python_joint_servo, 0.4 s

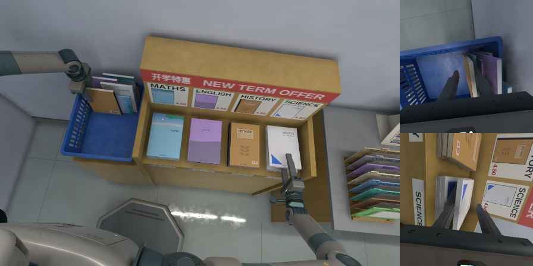R joints 30 74 -92 78 85 42 90, 550 -626 190, 93 12 -34, 34 4 94, 58. L joints 81 38 -118 78 89 -55 -41, 654 315 182, 1 0 -100, 99 12 1, 43. Torso joints 871. Base. Camera 194 -207 1248, 35 -1 -94, 21 -97 9
right.servo_j([0.528, 1.294, -1.602, 1.356, 1.475, 0.727, 1.566])
right.gripper.move(0.058)
left.servo_j([1.410, 0.656, -2.063, 1.356, 1.554, -0.960, -0.711])
left.gripper.move(0.043)
torso.move(0.871)
base.move(0.000, 0.000, 0.000)

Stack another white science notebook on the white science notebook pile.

right.servo_j([0.618, 1.412, -1.580, 1.518, 1.564, 0.308, 1.473])
left.servo_j([1.409, 0.664, -2.066, 1.380, 1.536, -0.956, -0.692])
left.gripper.move(0.003)
